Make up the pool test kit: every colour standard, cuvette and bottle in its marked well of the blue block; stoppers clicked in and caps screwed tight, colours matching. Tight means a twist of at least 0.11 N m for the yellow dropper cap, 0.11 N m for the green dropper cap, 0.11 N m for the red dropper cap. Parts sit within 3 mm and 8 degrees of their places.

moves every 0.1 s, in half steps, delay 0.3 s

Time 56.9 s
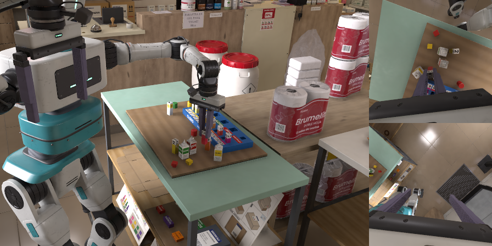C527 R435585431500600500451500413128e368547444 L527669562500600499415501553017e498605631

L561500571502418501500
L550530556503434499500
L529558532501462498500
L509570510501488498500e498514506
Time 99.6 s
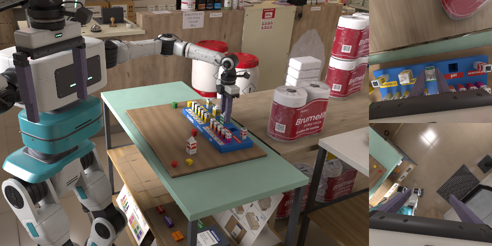C527 R435585431500600500451500413128e367546444 L552684623500600500539500408035e484608653

L500456500
L498428495
L491408488499498502500
L476416468499496502500
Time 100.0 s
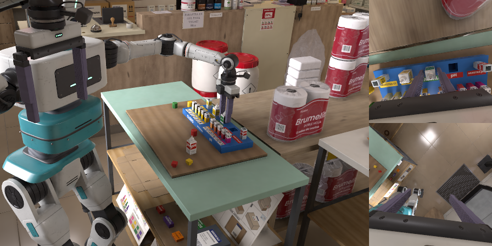C527 R436585431500600500451500413128e367546444 L552683623500600500539500408044e484608653

L457442437502494501500
L444474416502494501500
L438500407499494502500
L434516406499492502500
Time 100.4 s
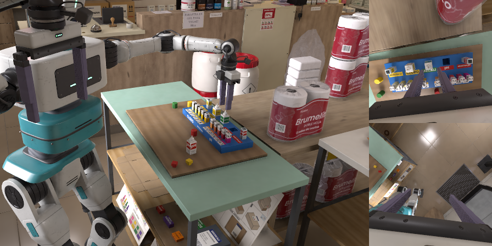C527 R435585431500600500451500413128e367546444 L550665619500600499541499409044e483604654

Re500502500 L435522404499492502500e514498484
L435524404499494502500
L437522405499494502500
L437522409499494502500
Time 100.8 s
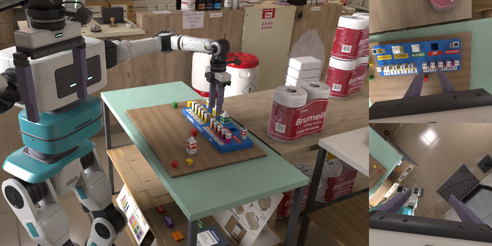C527 R435585431500600500451500413128e367546444 L537663600501600500546500411044e484605653

L440520412497494501500
L451518425497496501500
L463514444e523498466
L476508466
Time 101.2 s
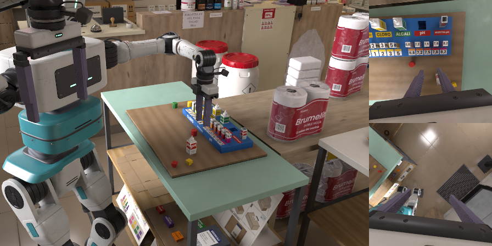C527 R435585431500600500451500413128e367547444 L522668579500600501550500413044e489605646

L490502486
hold
L499500502500498500500
hold
